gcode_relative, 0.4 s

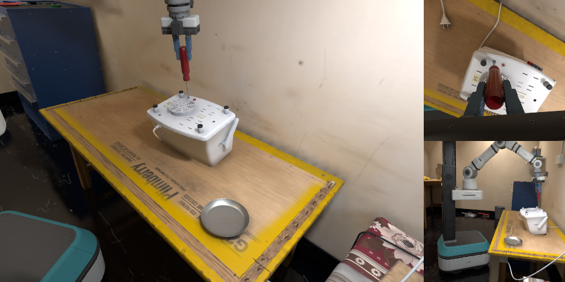R 553 -430 330, 12 -6 -99, 3 -100 6, 25. Base. Camera -262 -711 528, 83 18 -52, 23 -97 4

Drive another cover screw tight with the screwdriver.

G91 G1 X-0.4 Y0.5 Z3.6 A3.3 B-1.1 C-23.6 S0.1
